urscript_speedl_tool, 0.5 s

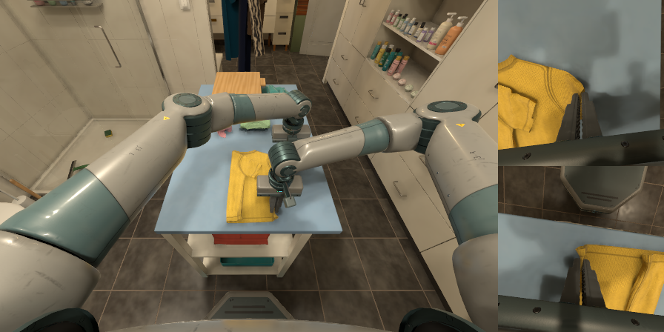R 87 610 314, 0 100 0, -100 0 0, 5. L 147 592 526, 0 100 0, 100 0 0, 5. Base. Head 0 50. Camera 636, 0 77 64, 100 0 0

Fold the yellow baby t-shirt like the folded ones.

speedl(in_tool([0.000, 0.030, -0.034, 0.21, 0.00, 0.00]), a=5) # right
rq_move(242) # right
speedl(in_tool([0.000, -0.080, -0.083, -0.25, -0.01, 0.00]), a=5) # left
rq_move(241) # left
set_base([0.000, 0.000, 0.000])
set_head([0.00, 0.00])
